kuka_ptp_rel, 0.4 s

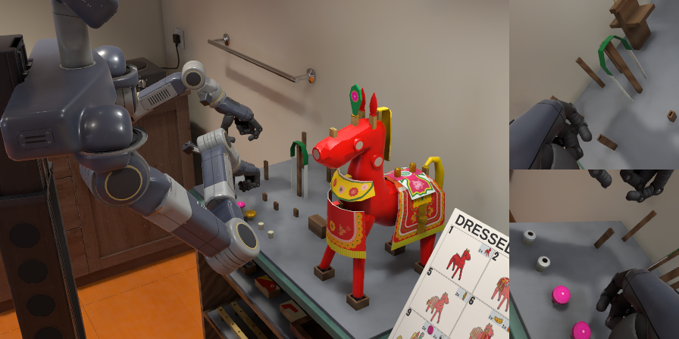R joints -16 46 -62 87 19 -75 35, 374 214 55, 3 2 -100, 67 74 4, 20, tips 17 22 106, 17 72 107, 6 44 74, -10 40 66, -21 39 60. L joints 96 58 -74 115 64 -77 1, 415 370 145, 4 -1 -100, -99 13 -4, 21, tips 17 -22 107, 17 -72 107, 6 -43 74, -10 -40 66, -21 -39 59. Torso joints 511. Base. Camera 134 -1200 832, 18 88 -44, 98 -21 -4

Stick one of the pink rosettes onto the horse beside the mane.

R: PTP_REL {A1 0.05, A2 0.03, A3 0.01, A4 -0.01, A5 0.06, A6 0.00, A7 -0.06}
R: GRIP(20.4)
L: PTP_REL {A1 -0.04, A2 -0.08, A3 -0.07, A4 0.14, A5 -0.14, A6 -0.03, A7 0.17}
